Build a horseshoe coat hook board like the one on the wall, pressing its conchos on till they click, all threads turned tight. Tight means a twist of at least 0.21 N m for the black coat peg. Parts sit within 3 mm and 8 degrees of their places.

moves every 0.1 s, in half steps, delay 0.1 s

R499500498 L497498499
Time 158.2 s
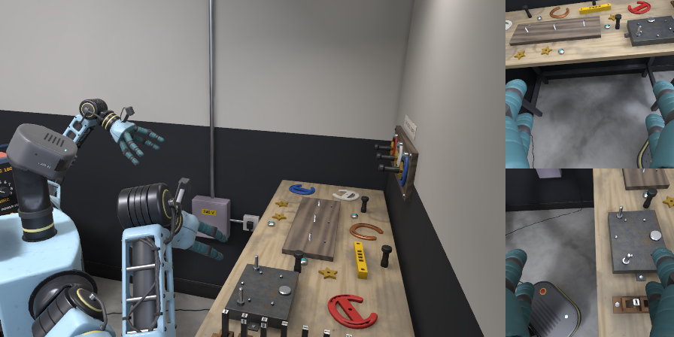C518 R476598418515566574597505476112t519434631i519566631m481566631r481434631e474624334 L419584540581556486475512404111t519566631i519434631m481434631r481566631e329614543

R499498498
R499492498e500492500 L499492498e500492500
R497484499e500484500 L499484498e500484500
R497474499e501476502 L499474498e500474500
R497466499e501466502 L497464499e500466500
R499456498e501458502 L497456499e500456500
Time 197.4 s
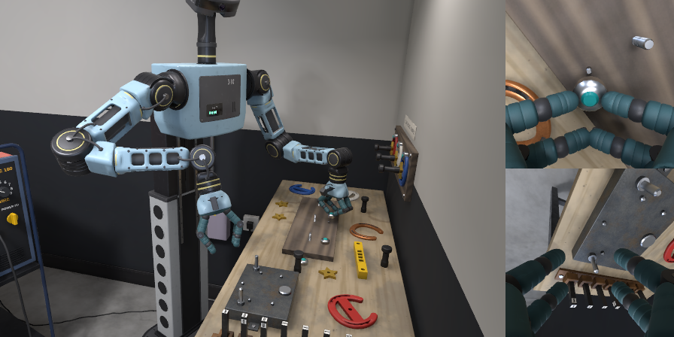C518 R489620455527592472595480525044t519470631i519530631m481530631r481470631e398566464 L582646560501600500432500573016t519516608i519484608m481494608r481506608e532596618

L499500503
hold
L498500501499500503500
L490506494497500504500
L483512484496500506500
L483518484496500506500
L488520490
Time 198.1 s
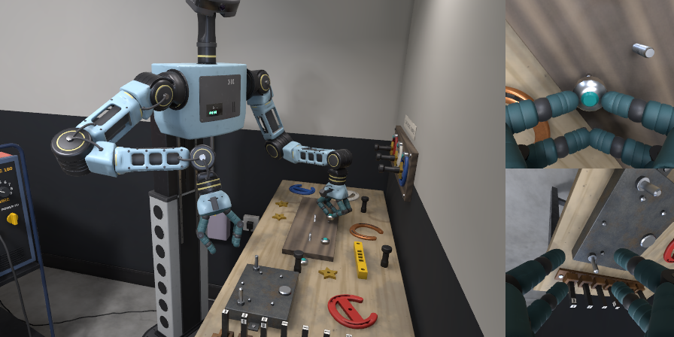C518 R489620455527592472595480525044t519470631i519530631m481530631r481470631e398566464 L580648559498600499432500573016t519516608i519484608m481494608r481506608e531596618

L495518498
L498516501t500499500i500504498
hold
hold
hold
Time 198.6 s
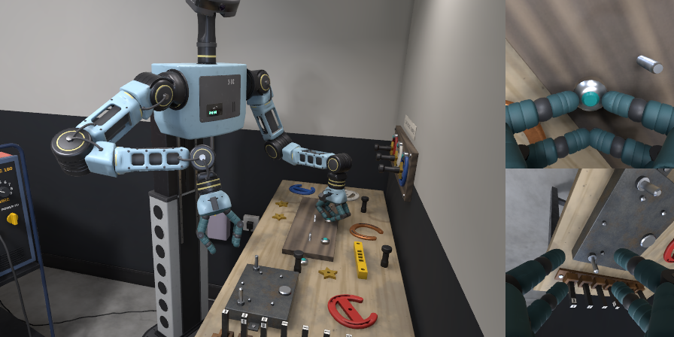C518 R489620455527592472595480525044t519470631i519530631m481530631r481470631e398566464 L579651558497600498432499573016t519517609i519484608m481494608r481506608e531597616

hold
L499502503t500498499
L499504503
L499510503
L499514503
L499518503
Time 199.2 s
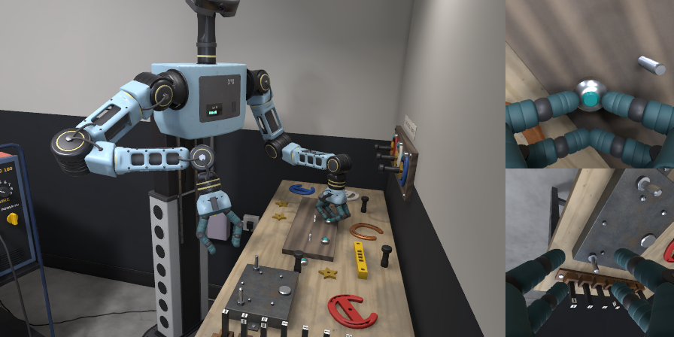C518 R489620455527592472595480525044t519470631i519530631m481530631r481470631e398566464 L579652558497600498432499573016t519517608i519484608m481494608r481506608e531597616

L499522503
L499522503
L499522503
hold
L499520503
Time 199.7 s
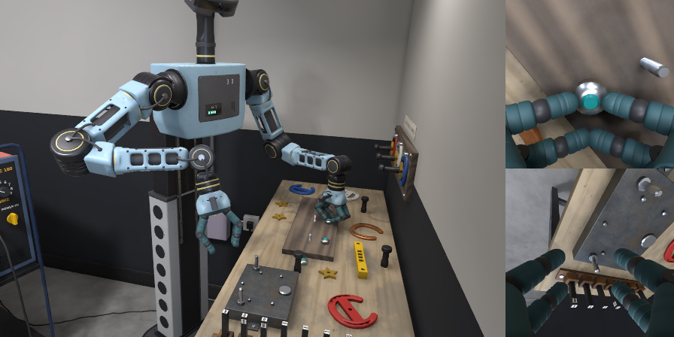C518 R489620455527592472595480525044t519470631i519530631m481530631r481470631e398566464 L579653558497600497432500573016t519517607i519484606m481494608r481506608e531597616

L499518503
L499512503
L499504503
L499496503
L499492503
L499490503
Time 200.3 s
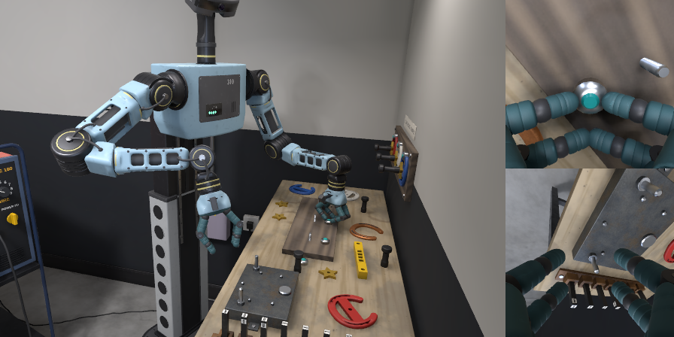C518 R489620455527592472595480525044t519470631i519530631m481530631r481470631e398566464 L579652557497600498432499573016t519517608i519484607m481494608r481506608e531597616

L499492503
Lt500497499
L499494503i500503498
hold
L499496503i500504497r500496498
hold
Li500503498m500503499
Lt500499499i500501499m500501499r500499499
Lt500501500i500499500m500499500r500501500
Lt500504500i500497500m500497500r500504500
